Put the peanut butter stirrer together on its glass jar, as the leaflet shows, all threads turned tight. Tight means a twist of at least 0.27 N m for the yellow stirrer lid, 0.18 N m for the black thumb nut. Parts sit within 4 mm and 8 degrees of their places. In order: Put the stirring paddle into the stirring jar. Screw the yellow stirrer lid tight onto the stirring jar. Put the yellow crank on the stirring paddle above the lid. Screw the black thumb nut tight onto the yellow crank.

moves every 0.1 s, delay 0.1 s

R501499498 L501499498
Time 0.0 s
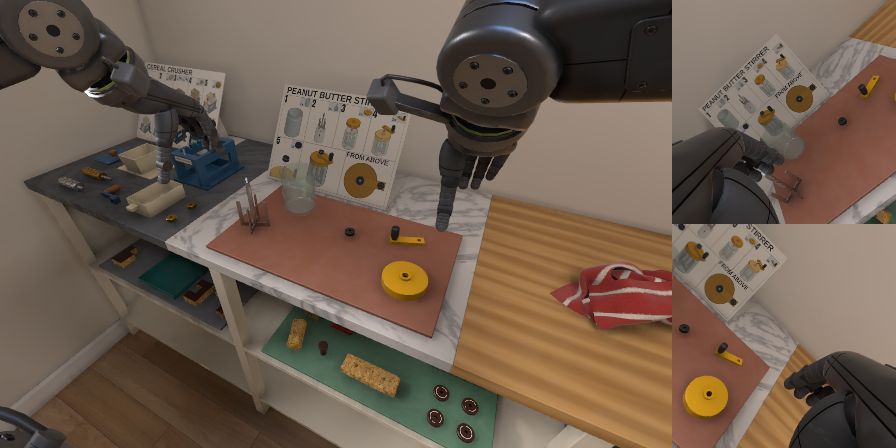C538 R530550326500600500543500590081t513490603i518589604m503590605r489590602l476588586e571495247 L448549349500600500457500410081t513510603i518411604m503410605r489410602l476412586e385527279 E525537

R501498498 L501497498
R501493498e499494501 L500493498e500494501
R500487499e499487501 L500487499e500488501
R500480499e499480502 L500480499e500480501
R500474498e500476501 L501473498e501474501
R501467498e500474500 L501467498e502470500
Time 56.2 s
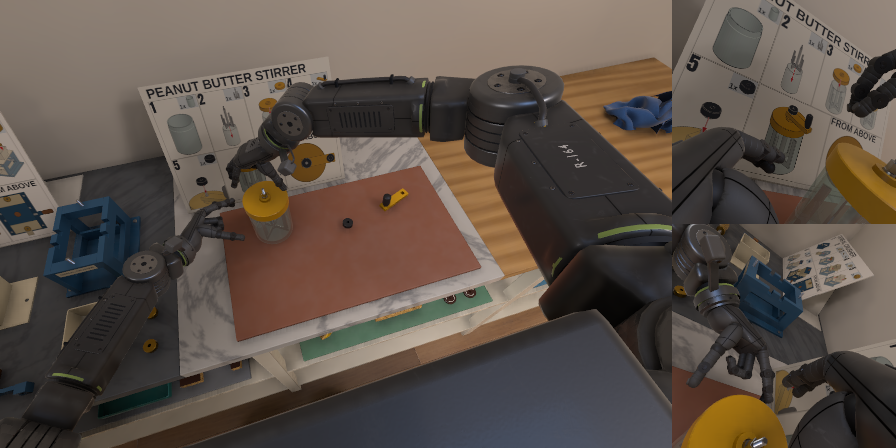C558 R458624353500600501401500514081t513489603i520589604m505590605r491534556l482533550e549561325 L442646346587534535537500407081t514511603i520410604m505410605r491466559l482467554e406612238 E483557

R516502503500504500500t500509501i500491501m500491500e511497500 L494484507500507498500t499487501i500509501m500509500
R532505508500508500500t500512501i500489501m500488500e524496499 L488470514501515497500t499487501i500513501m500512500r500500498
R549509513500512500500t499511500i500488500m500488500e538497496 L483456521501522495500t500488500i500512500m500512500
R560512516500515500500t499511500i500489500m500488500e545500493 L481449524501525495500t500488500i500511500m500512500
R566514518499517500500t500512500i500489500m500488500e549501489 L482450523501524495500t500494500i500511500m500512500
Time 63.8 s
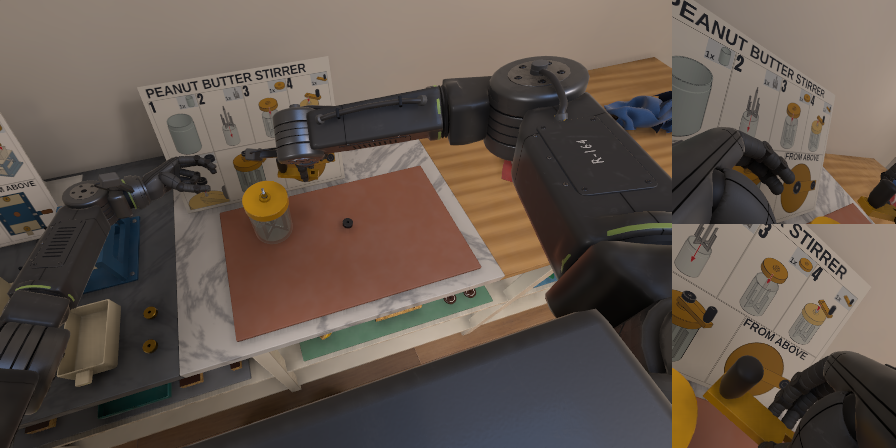C558 R480622359500600499509501600018t513523605i520553606m505553605r491536547l482535543e554559324 L432623356597526498498500400038t513486604i520435605m505435605r492466555l482467550e404596263 E483557

R442498482501517500500e416476491
R449497484501515500500e428482485
R463498488500511500500e447489485
R480498493e470495490
Re489501496
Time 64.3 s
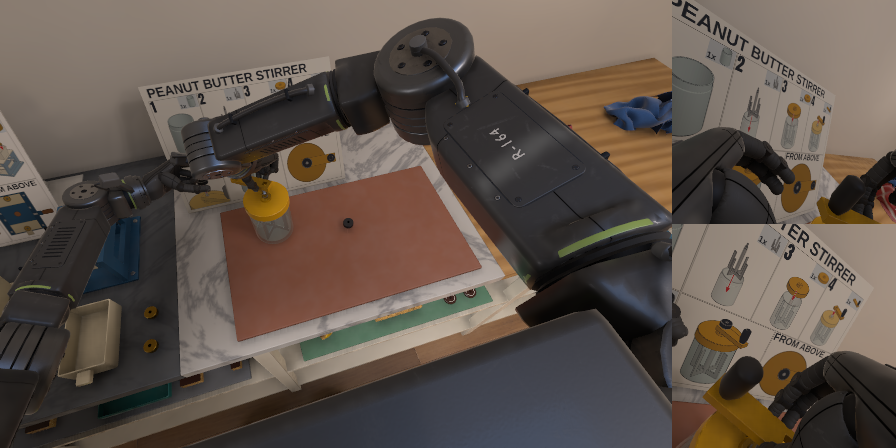C558 R458622353501600500531500595017t513523605i520553606m505553605r491536547l482535543e522549322 L433623356597525498498500400038t513486604i520435605m505435605r492466555l482467550e405596263 E483557

hold
hold
hold
hold
hold
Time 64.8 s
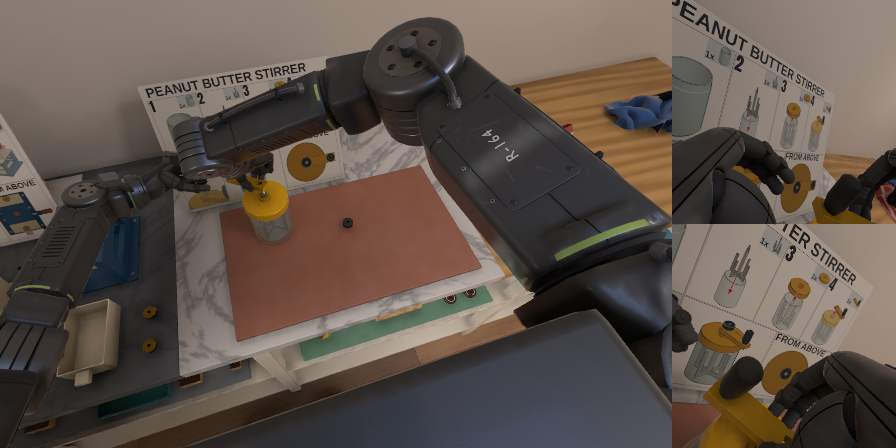C558 R456622353500600500532500595017t513523605i520553606m505553605r491536547l482535543e519548321 L432623356597526498498500400038t513486604i520435605m505435605r492466555l482467550e404596263 E483557

R502500499
R503500499
hold
hold
hold
hold
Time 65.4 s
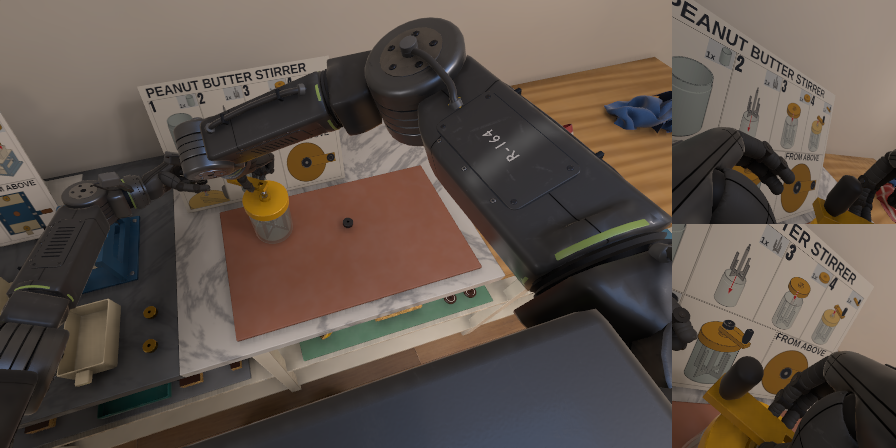C558 R457622353500600499532500595017t513523605i520553606m505553605r491536547l482535543e519549321 L432623356597526498498500400038t513486604i520435605m505435605r492466555l482467550e404596263 E483557

R502500500501500500500
R502503500e496498499
R502505501501500501500
R502506500501500501500
R502506500e498502499
R502506499e495499498
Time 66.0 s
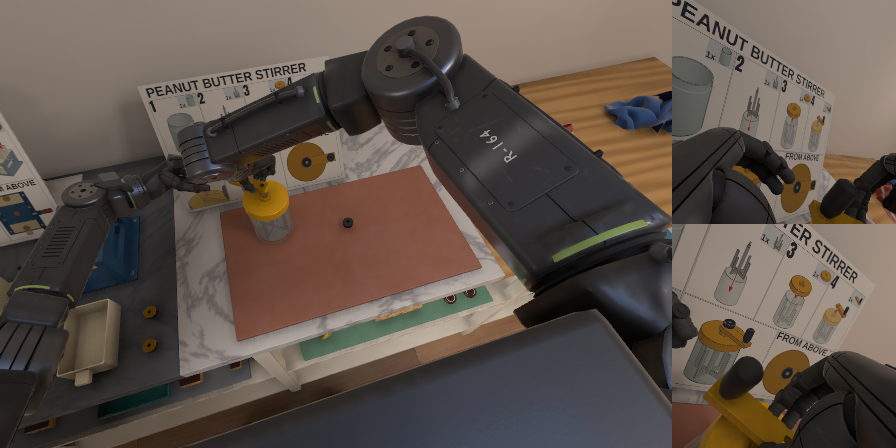C558 R457624354500600501532499595017t513523605i520553606m505553605r491536547l482535543e519548321 L432623356597526498498500400038t513486604i520435605m505435605r492466555l482467550e404596263 E483557

R501506499
R501506499
R501506499
R502506499
R502506499
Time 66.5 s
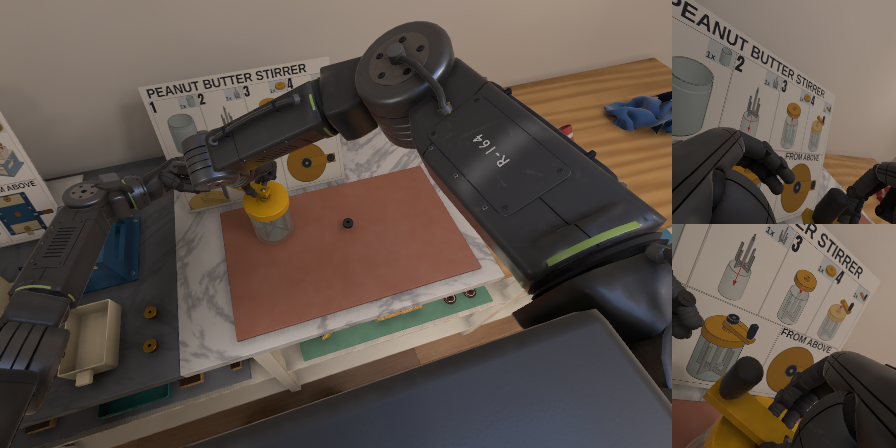C558 R457627354500600501532499595017t513523605i520553606m505553605r491536547l482535543e517549320 L432623356597525498498500400038t513486604i520435605m505435605r492466555l482467550e404596263 E483557

R502506499
R501506499
R501505499
hold
hold
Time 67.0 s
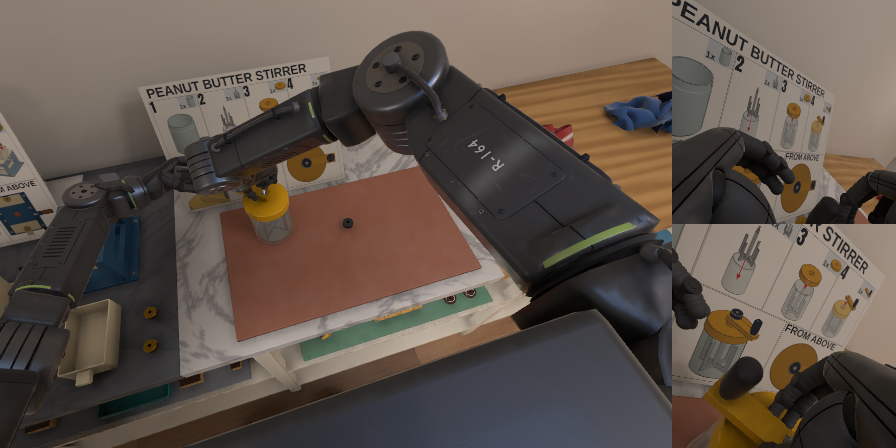C558 R457630354500600501532499595017t513523605i520553606m505553605r491536547l482535543e517551320 L432623356597526498498500400038t513486604i520435605m505435605r492466555l482467550e404596263 E483557

hold
Rt500508498i500496499m500495498
Rt500501500i500499500m500499500
Rt500499500i500501500m500501500
Rt500499500i500502500m500502500
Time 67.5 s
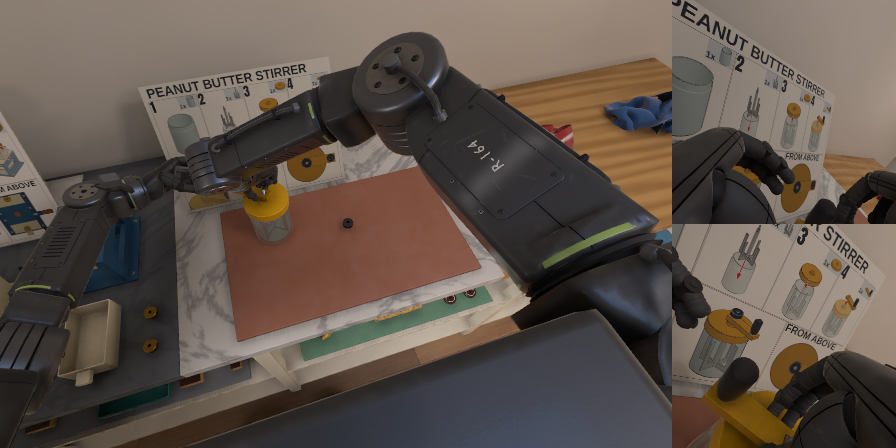C558 R457630354500600501532499595019t513522605i520554606m505554605r491536547l482535543e517551320 L432623356597526498498500400038t513486604i520435605m505435605r492466555l482467550e404596263 E483557

Rt500498500i500502500m500502500
Rt500498500i500503500m500502500
Rt500494500i500508500m500507500r500500501l500499502
Rm500507500r500499503
Ri500505499r500498506l501498505
Rr500500504l500500503
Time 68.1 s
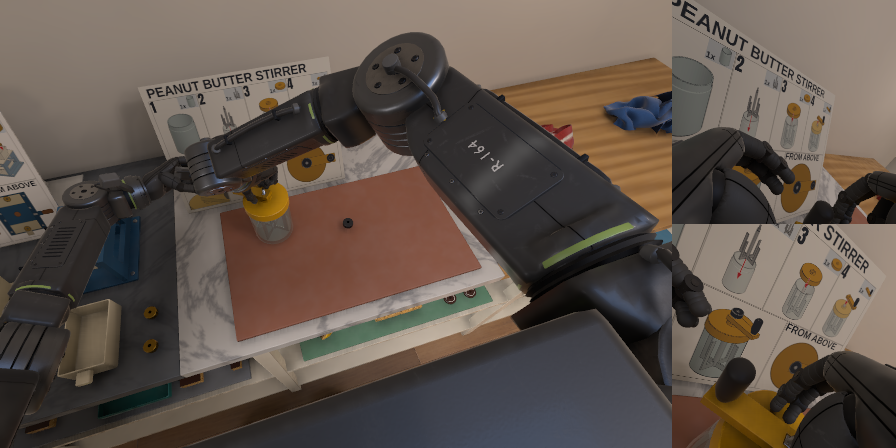C558 R457630354500600501532499595032t513517605i520562606m505561605r491535548l481534544e517551320 L432623356597526498498500400038t513486604i520435605m505435605r492466555l482467550e404596263 E483557

Rr500500502l500500503
Rr500500502
hold
Rr500500502l501500501
R502493500r500500502
R502478500e501482501 Le502499504
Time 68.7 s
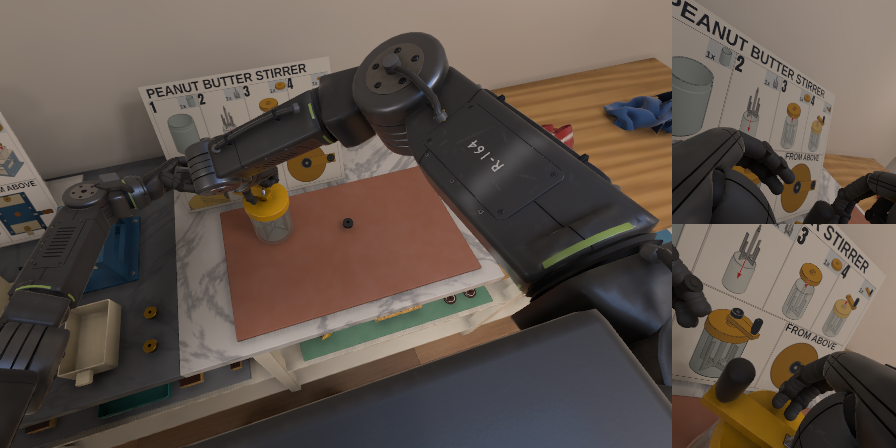C558 R457630354500600501532499595036t512515605i520563605m505563605r491534554l482534549e517551320 L432623356597526498498500400038t513486604i520435605m505435605r492466555l482467550e404596263 E483557

R504465502500497500500t500499499i500502500m500502500l500499501e503467501
R509462507500490500500
R515471514500481500500t500499500
R523486522500470500500e545491513
R529499528500463500500e554503514
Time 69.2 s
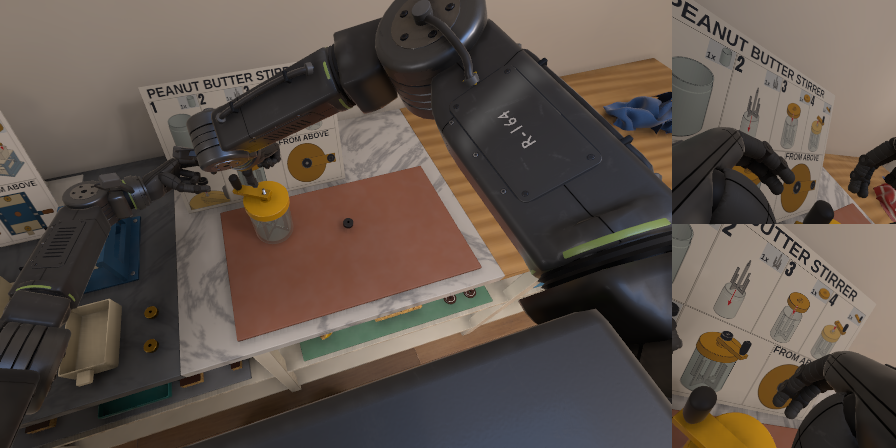C557 R460618357500600501518499598039t512514604i520565605m505565605r491534555l482533550e522540322 L432623356597525498498500400038t513486604i520435605m505435605r492466555l482467550e405597263 E483557

R532508529500459500500e558506511
R533512526500457500500e553505507 L502499499
R532514521500457500500e550510504
R532516514500457500500e547516502
R532520507500457500500e541518500
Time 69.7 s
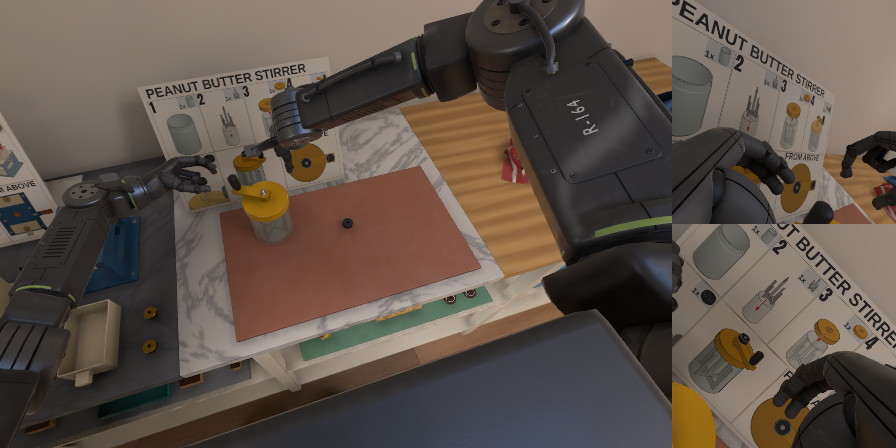C558 R472622368500600500458500591039t512514605i520565605m505565605r491534555l482533550e544541325 L432623356597526498498500400038t513486604i520435605m505435605r492466555l482467550e404596263 E483557

R531523500500457501500e537521498
R530525494500459501500e532523497
R529527489500460501500e530529495
R529528486501460501500e532543491
R529529483501459501500
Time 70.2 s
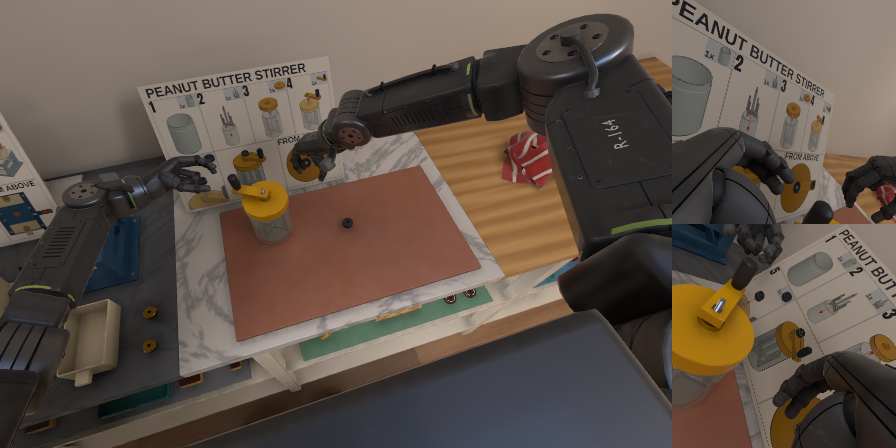C558 R485632367501600500413501550039t512514605i520565605m505565605r491534555l482533550e560549324 L432623356597526498498500400038t513486604i520435605m505435605r492466555l482467550e404596263 E483557

R530530481500457501500
R530530480500456501500
R530530480500456501500
R529530480500457501500
R527529481500460501500
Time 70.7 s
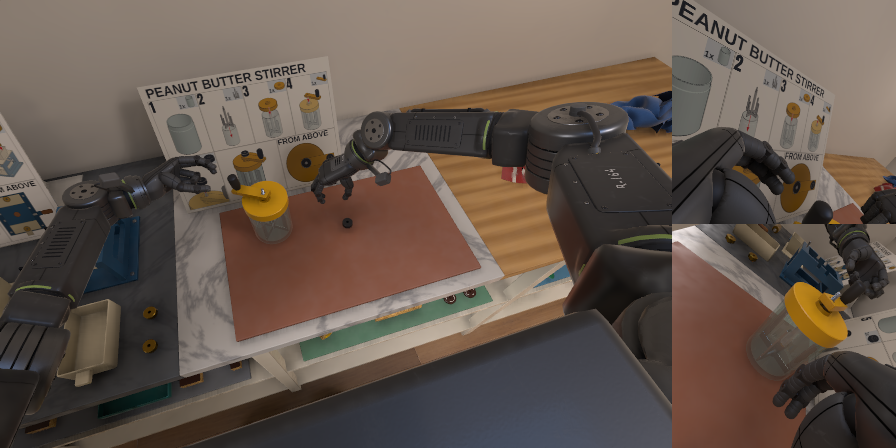C558 R498645359500600501401500489039t512514605i520565605m505565605r491534555l482533550e570569319 L432623356597526498498500400038t513486604i520435605m505435605r492466555l482467550e404597263 E483557

R523525483500465500500e485516499
R515516489500477500500e487509500
R507507494500488500500
hold
hold
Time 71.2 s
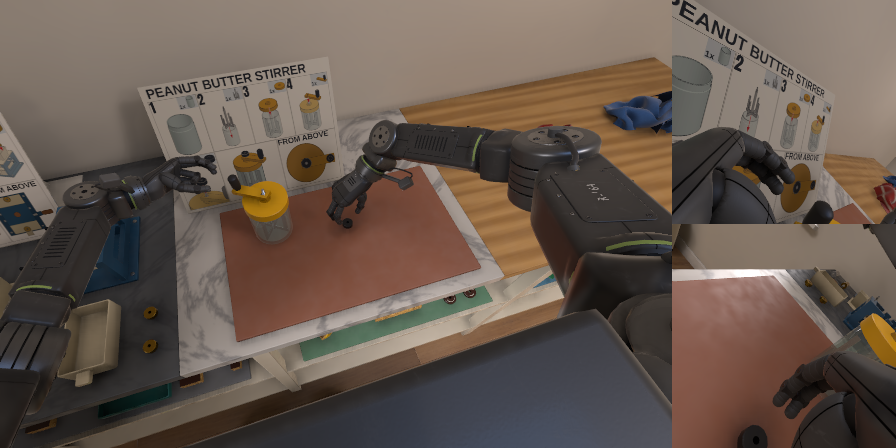C558 R505654354499600500412499453039t512514605i520565605m505565605r491534555l482533550e567576317 L432623356597526498498500400038t513486604i520435605m505435605r492466555l482467550e404597263 E483557

hold
R500500499
R500507499500500499500
R499515499500500498500
R499521499
R500521499
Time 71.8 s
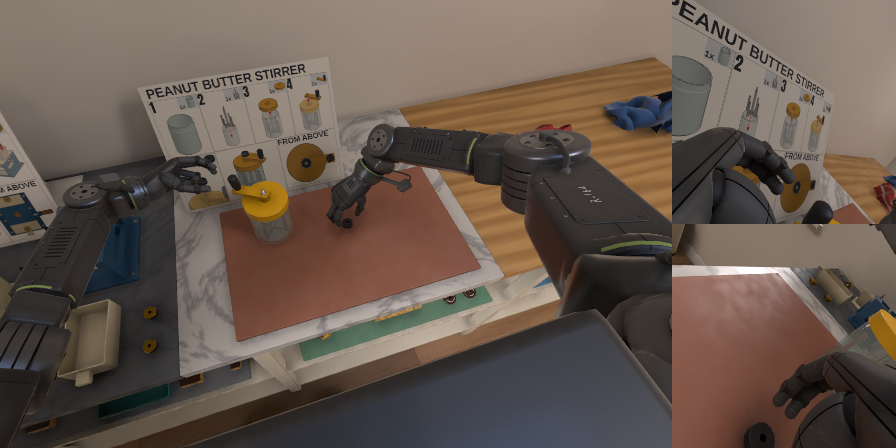C558 R505657354500600500412500452039t512514605i520565605m505565605r491534555l482533550e565577317 L432623356597526498498500400038t513486604i520435605m505435605r492466555l482467550e404597263 E483557

R500515498
R501507498
hold
Rt500503500i500497500m500497500
Rt500506500i500495500m500495500
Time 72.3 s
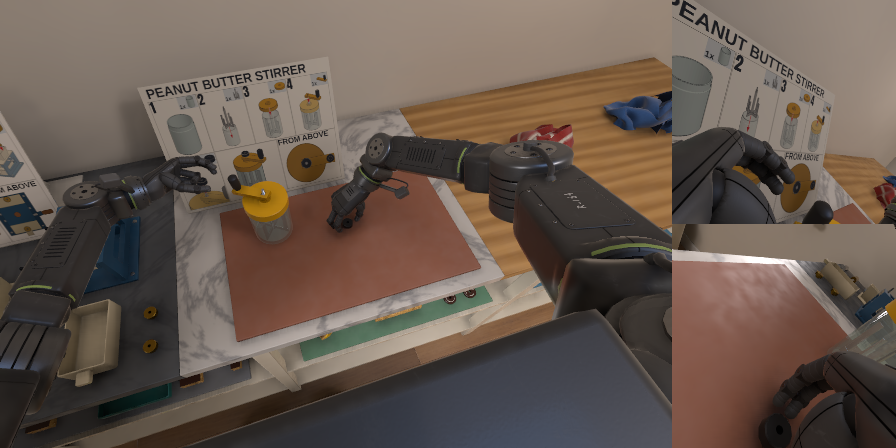C558 R505662354501600500412501452039t512514605i520565605m505565605r491534555l482533550e562581316 L432623356597526498498500400038t513486604i520435605m505435605r492466555l482467550e404597263 E483557

hold
R500499499t500505500i500496500m500495500
Rt500505500i500496500m500495500
Rt500505500i500496500m500495500
Rt500505500i500496500m500495500
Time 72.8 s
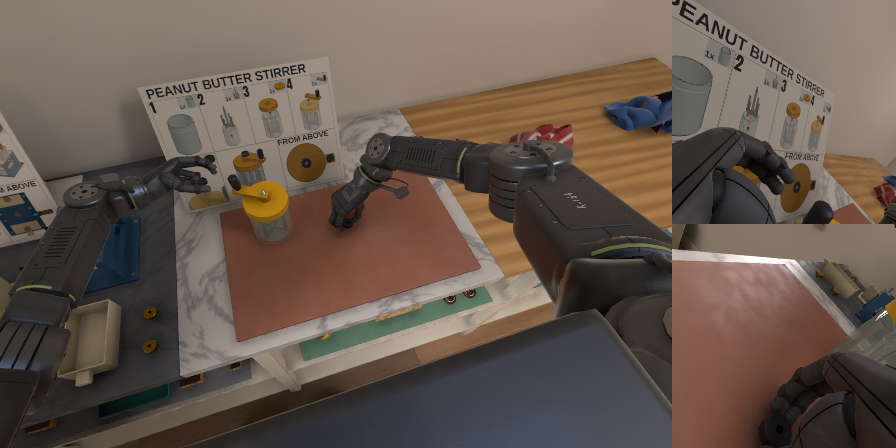C558 R505662354501600500412501452023t513522605i520558605m505557605r491534555l482533550e562581316 L432623356597526498498500400038t513486604i520435605m505435605r492466555l482467550e404597263 E483557

Rt500499500i500496500m501500500
Ri500496500
Rt500505499i499500500m500497499
Rt501512497i499499499m500495498r500500499l501500499
Rt501511498m500496499r500500497l501500498
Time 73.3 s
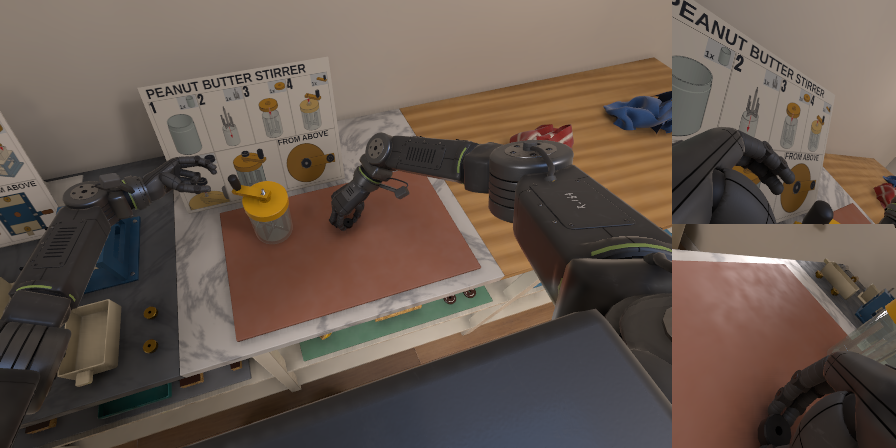C558 R505662354501600500412501452021t512522605i520555605m505556605r491534555l482533550e562581316 L432623356597526498498500400038t513486604i520435605m505435605r492466555l482467550e404597263 E483557

Ri500497499m500495498
Rt500509498i499496499l501500498
Rr500500498l501500498
Rt500510497r500500498
Rm499494498r500500498l500500498
Rr500500498l500500498
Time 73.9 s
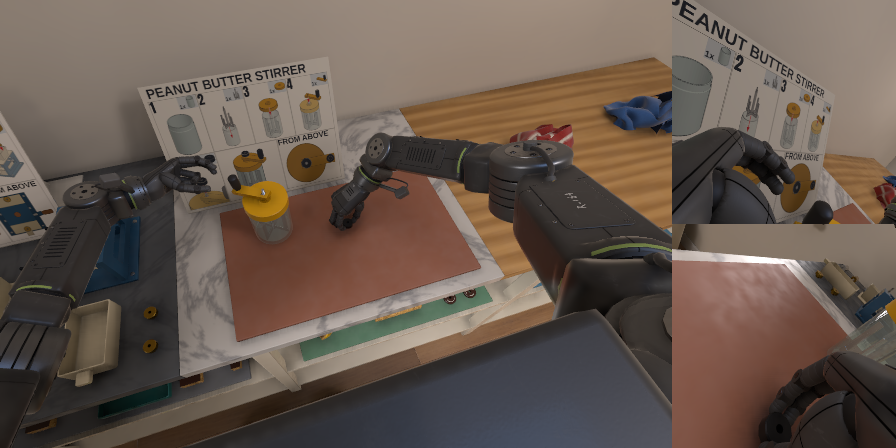C558 R505662354501600500412501452020t513524605i520556605m506556605r492534551l483533547e562581316 L432623356597526498498500400038t513486604i520435605m505435605r492466555l482467550e404597263 E483557

Ri500495499r500500498
Rr500501498l500501498
Rr500501498
Ri499496499
R499498499
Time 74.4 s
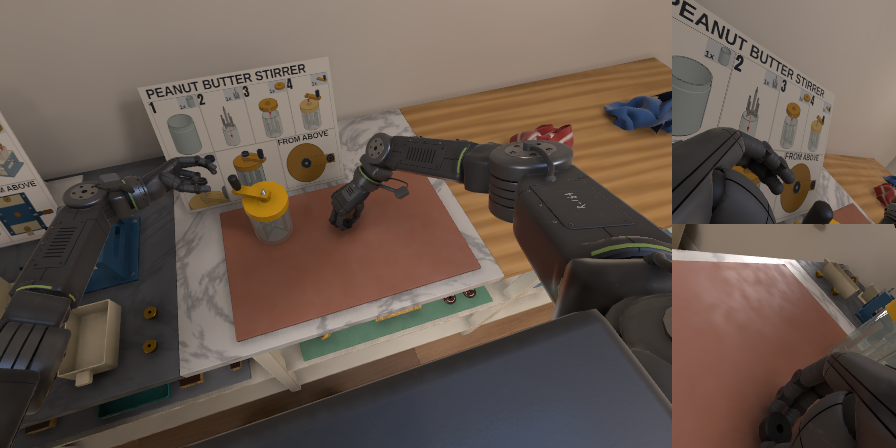C558 R505662354501600500412501452019t513524604i520555605m505556605r492535548l482534544e562581316 L432623356597526498498500400038t513486604i520435605m505435605r492466555l482467550e404597263 E483557

hold
hold
hold
R499484498 L510501500500501500500
R495468498500499500500 L519504502500502500500
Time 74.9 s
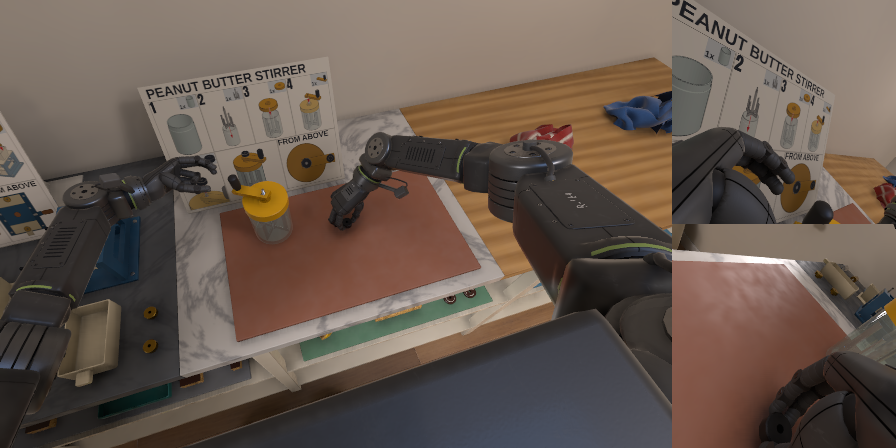C558 R504662354501600500412501452019t513524604i520556605m505556605r492535548l482534543e562581317 L432623356597526498498500400038t513486604i520435605m505435605r492466555l482467550e404597263 E483557

R488454498500496500500e507475509 L525505502
R481448498500494500500e499473511 L525505501
R474445497500492500500t500512497i499495499m500493498r500501499l500501499e491473512 L524505499501501500500
R471444497500492500500e487474511 L520504498t500497500i500502500m500503500
R468446497500491500500e480477511 L514503498t500495500i500504500m500505500
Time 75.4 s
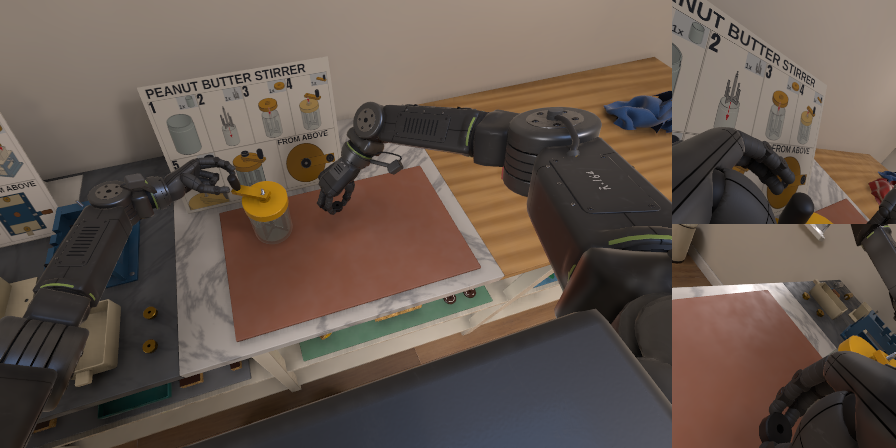C558 R497642354501600501416501446019t512524604i520556605m505555605r492535547l482534543e564571320 L442626357597526496495500400038t513486604i520435605m505436605r492466555l482467550e408598264 E483557

R465449496500491500500r500501500e474479511 Lt500495500i500504500m500505500
R458457496500490500500e464483509 Lt500496500i500504500m500505500
R450466496500490500500e452488507 Lt500496500i500504500
R443479496499491500500e440494503 Lt500498500i500501500m500501500l500500499
R441488495500492500500 L500499498t501490498i500504500m500505499r500500498l501500498
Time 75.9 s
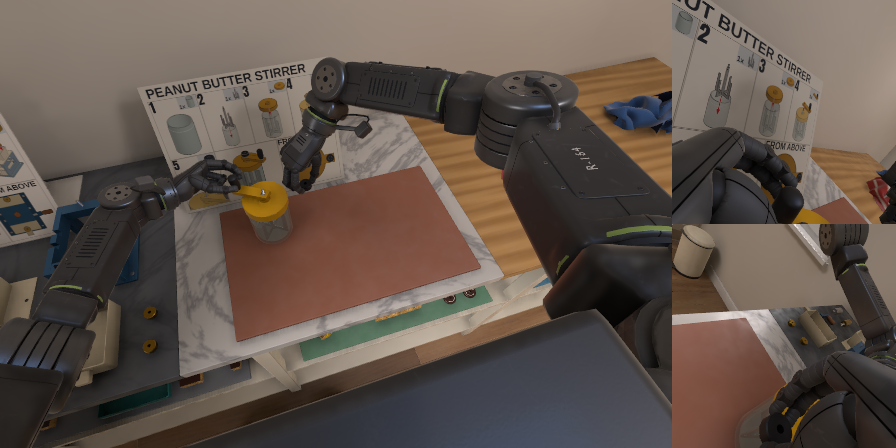C558 R480623353501600501424501435019t512524604i520556605m505555606r492536547l482535543e553562324 L445626357597526495495500400025t513479604i520442605m505443605r492466555l482467550e409600264 E483557

R445495495500492500500 Lt500498500i500501500m500501500r500499500l501500500
R453498495501493500500 Lt500491498i500505499m500505499r500500499l500500499
R470499496 Lt499504501i501500500m500498500r500500501l500500501
Li500499501
Lt499505501i500498501m500498501
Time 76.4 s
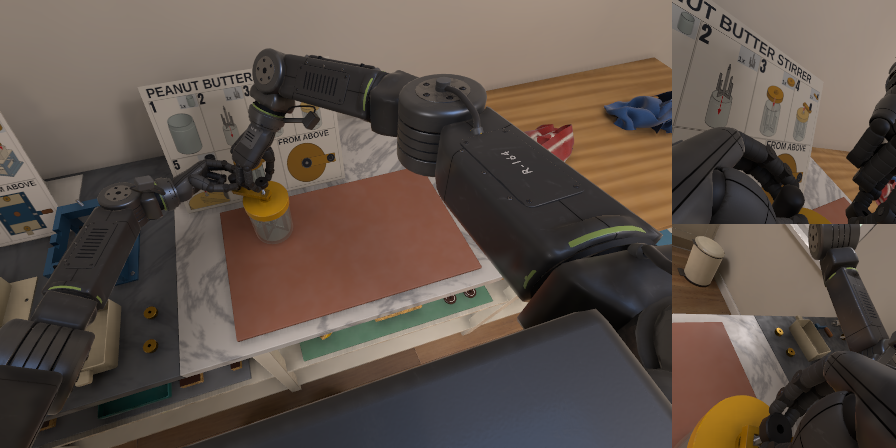C558 R460621352502600500431501428019t512524604i520556605m505555606r492536547l482535543e528562322 L445626357597525496495500400018t513475604i520445605m505444605r492466555l482467550e409600263 E483557

R501500498500500501500 Lt500502500
hold
hold
hold
R502500499
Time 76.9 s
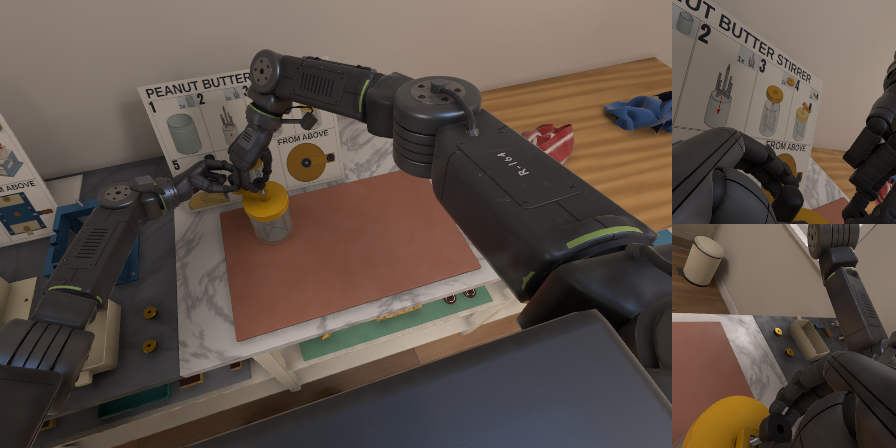C558 R459621352501600500431501428019t512524604i520556605m505555606r492536547l482535543e526563322 L445626357597525495495500400023t512479604i520443606m505443606r492466555l482467550e409600263 E483557

R503502499
R504504499
R503506499
R502506499
R501506498
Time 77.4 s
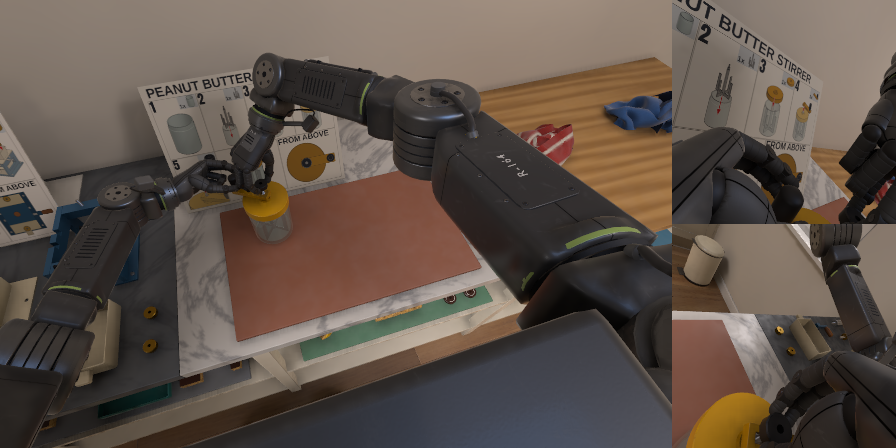C558 R460623352501600500431501428019t512524604i520556605m505555606r492536547l482535543e526563322 L445626357597525495495500400023t512479604i520443606m505443606r492466555l482467550e409600263 E483557

R501506498
R501506498
R502506499
hold
hold
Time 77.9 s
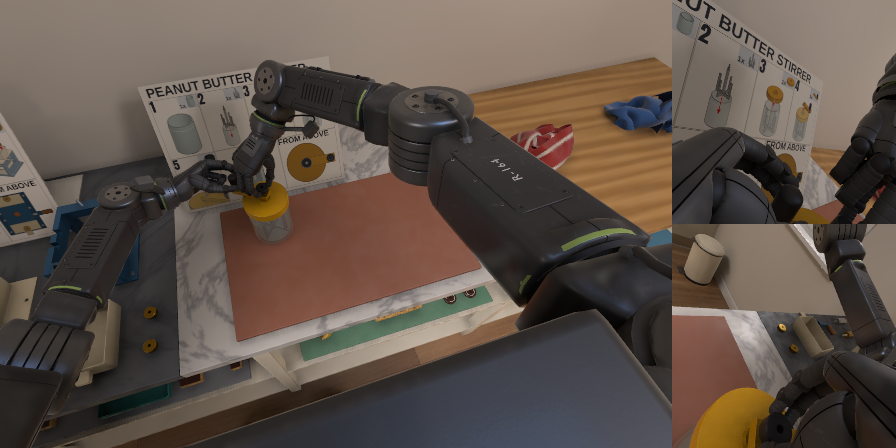C558 R460626353501600500431501428019t512524604i520556605m505555605r492536547l482535543e525565321 L445626357597525495495500400023t512479604i520443606m505443606r492466555l482467550e409600263 E483557

R501499498
hold
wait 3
Rt499512497m501492497
R501500499500505500500 L501499498500499500500
R501500499501524500500 L500499494500497500500
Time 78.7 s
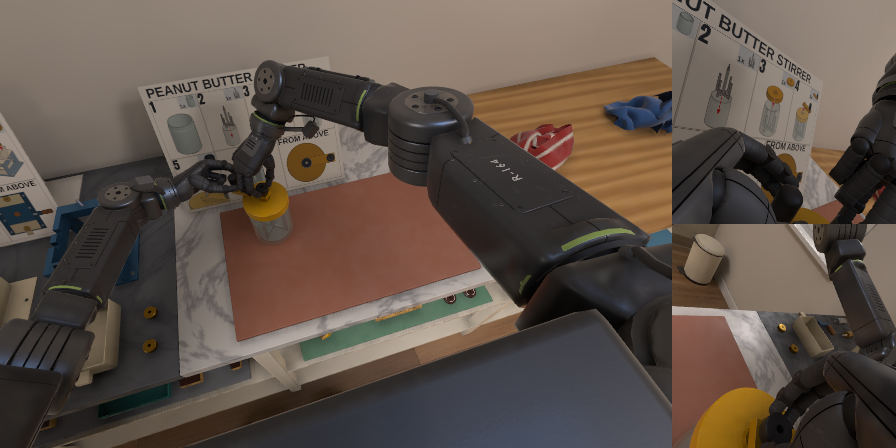C558 R460626353501600500431501428019t512524605i519555605m505555605r492536547l482535543e525565321 L445626357597525496495501400023t512479604i520443606m505443606r492466555l482467550e409600263 E483557

R501500498501543500500 L499499489500494501500
R502499498501556501500e559489511 L499500485499492501500
R501499499500559502500 L499499484500491500500m500501499
R501499499500555502500t502513497 L500499484500491499500
R500500499500550502500e513465505 L500499484500491499500m500502499
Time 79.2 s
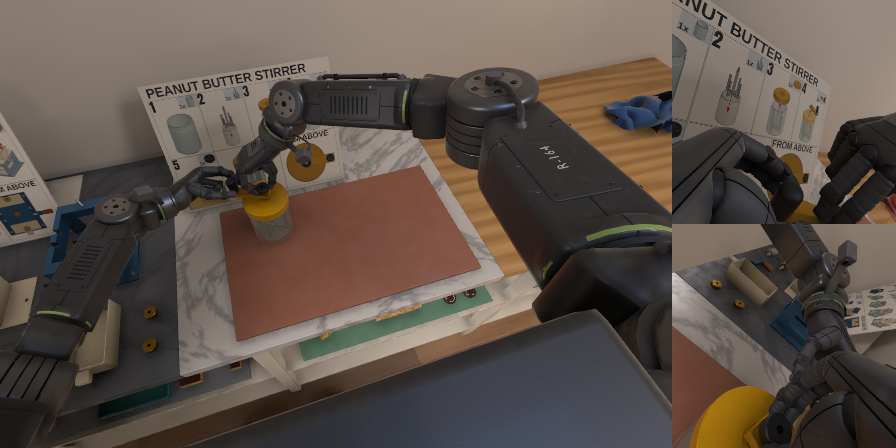C558 R460626353502600501401502486019t510523605i520555605m506555605r492536547l482535543e543562325 L444626353596526505505500400023t512479604i520443606m505442606r492466555l482467550e405603255 E483557

R500500499500546502500 L502500484500491500500
R501500498500544502500 L503500484500491500500
R501500498500546502500e498495500 L505500484500491500500
R501500499500551501500e495511500 L506499484500491499500m500502499
R501500500501558502500 L508499485500491500500e492501479
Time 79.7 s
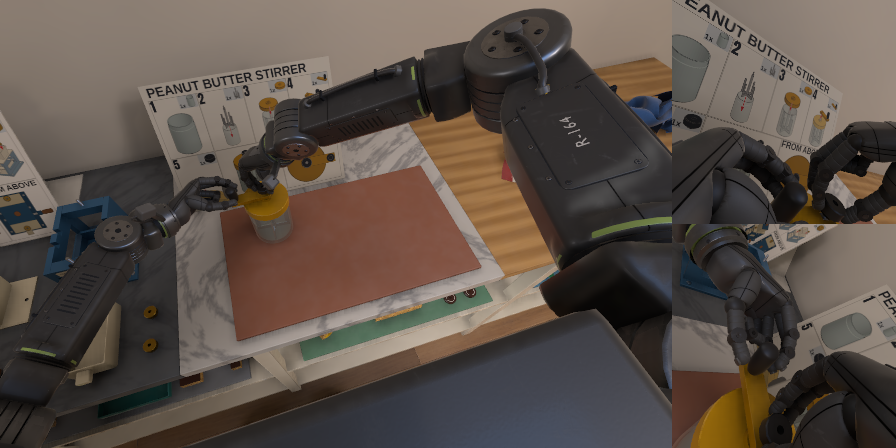C557 R460626352502600500414502552019t511523605i520555605m506555605r492536547l482535543e546549326 L445626347595526518519500402023t512479604i520443606m505442605r492466555l482467550e401606244 E483557

R501499500501562501500 L509499485500491500500m500503499e492498482
R501499500502565501500t503513497e464511496 L510499487500491500500e491494485
R501500499502561500500 L510500487500492499500e490494489
R501500499502543500500 L507499491501494499500e493496494
R501500498501523500500t502509498i500497499m499495498 Le497498497
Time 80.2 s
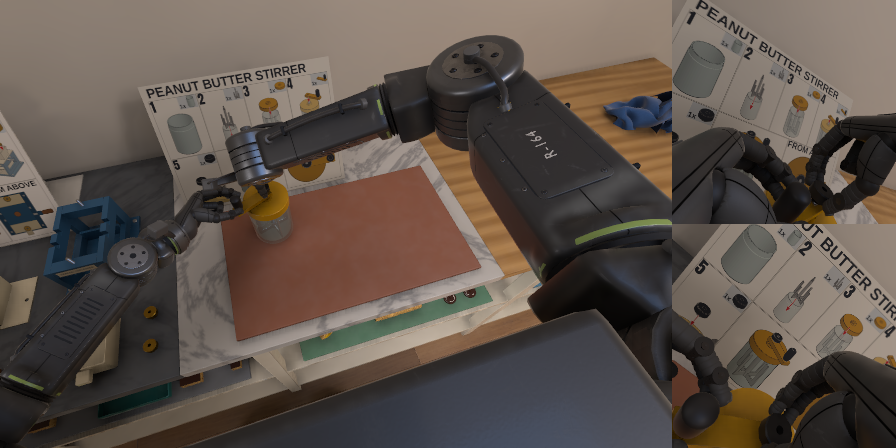C557 R460626353500600500486500599019t511523605i520555605m506555605r492536547l482535543e536554325 L448626342592526531532500405022t512479604i520443606m506444605r492466555l482467550e396605236 E483557

Rt500503500i500499500m500498500 Lm499501500
Rt500499500i500501500m500501500
Rt500499500i500502500
Rt500498500i500502500m500502500
Rt500498500i500503500m500503500 Lm500500501
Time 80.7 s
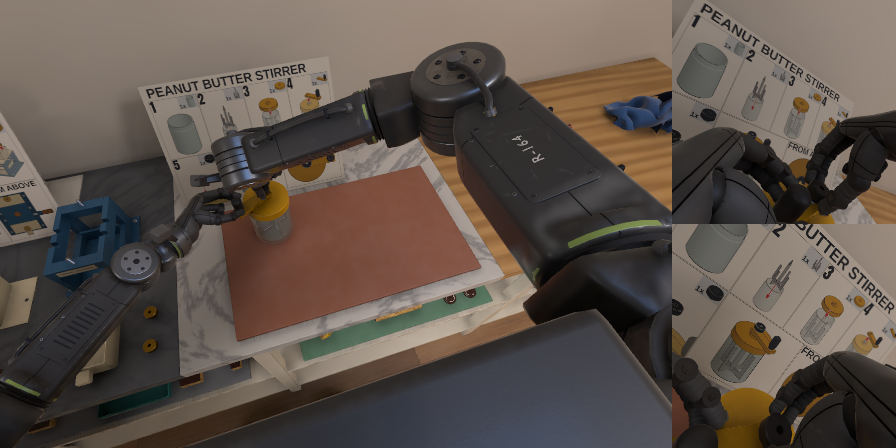C558 R460626353500600501498499600023t511521605i520556605m506557605r492536547l482535543e532555324 L449626341591526532533500406022t512479604i520443606m505444605r492466555l482467550e395605235 E483557

Rt501494500i500506500m500506500r500500501l500500501 Lm501499501
Rt501493499i500507500m500506499r500498503l500499503
Rt501495499m500505500r500499503l500498505
Ri500502500r500499505l500499503
Rt501500500m499501500
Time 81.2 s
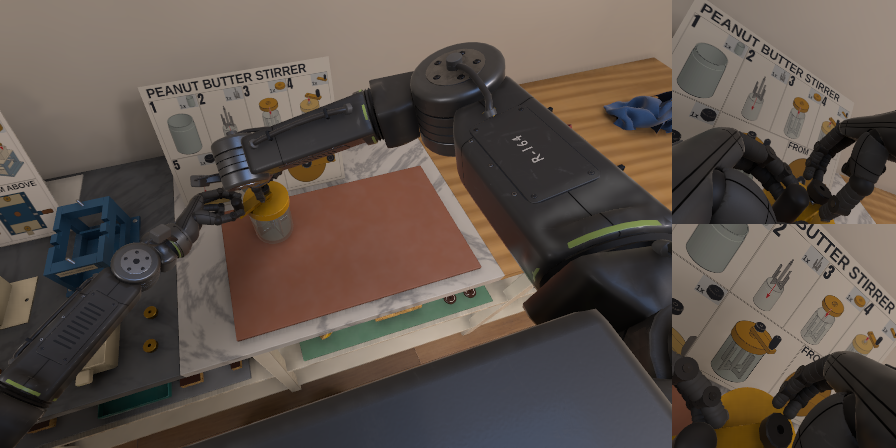C558 R460626352500600501498499600037t512515604i520564605m506563605r492535550l482534545e532556324 L449626341591526532533500406023t512479604i520443606m506443606r492466555l482467550e395605234 E483557

R502499500r500500503l500500501 L503499500
hold
Rr500500502l500500501
Rl501500501
Rr500499501l501500502
